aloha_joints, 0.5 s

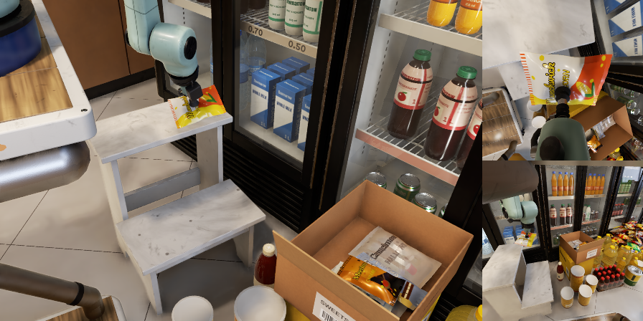R joints -52 83 1 91 12 -17 -58, 663 332 624, 28 27 -92, 95 8 31, 0. Camera 333 -554 1145, 37 71 -60, 89 -46 1
[-0.899, 1.453, 0.012, 1.580, 0.212, -0.298, -1.015, 0.00]

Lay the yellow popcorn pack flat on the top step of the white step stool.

[-1.084, 1.569, -0.057, 1.145, 0.127, 0.343, -0.894, 0.00]
